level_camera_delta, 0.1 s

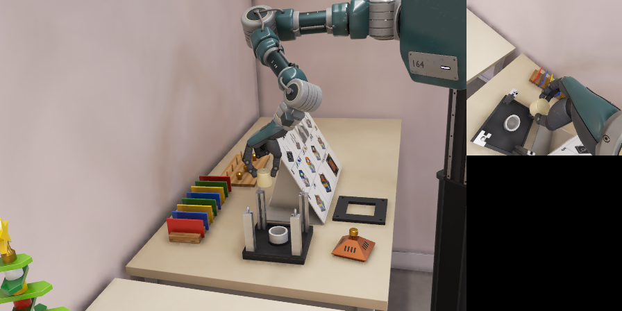R 34 502 1157, 0 100 0, -96 0 29, 31, tips 15 23 124, 24 69 125, 6 70 125, -10 42 56, -22 41 51. Base. Camera 714, -3 36 93, 100 9 0

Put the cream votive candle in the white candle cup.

R523504486500500499485t501510498i499494499m500494498r500500500l501499501 B500500500
